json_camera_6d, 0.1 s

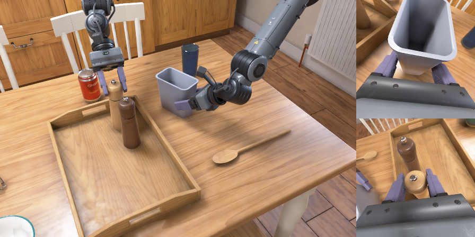R -189 -87 909, 29 95 -15, -94 24 -26, 47. L 29 -64 1020, -65 7 75, 62 -52 59, 74. Base. Camera 1444, -1 -75 -66
{"right": {"position": [-0.189, -0.087, 0.909], "rotation": [0.208, -0.214, -0.955, -0.935, 0.243, -0.258], "gripper": 0.047}, "left": {"position": [0.029, -0.064, 1.020], "rotation": [-0.430, -0.853, -0.295, 0.622, -0.517, 0.588], "gripper": 0.074}, "base": [0.000, 0.000, 0.000]}

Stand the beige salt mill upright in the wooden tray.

{"right": {"position": [-0.190, -0.087, 0.910], "rotation": [0.208, -0.211, -0.955, -0.936, 0.242, -0.257], "gripper": 0.072}, "left": {"position": [0.030, -0.063, 1.023], "rotation": [-0.431, -0.852, -0.297, 0.622, -0.519, 0.587], "gripper": 0.094}, "base": [0.000, 0.000, 0.000]}
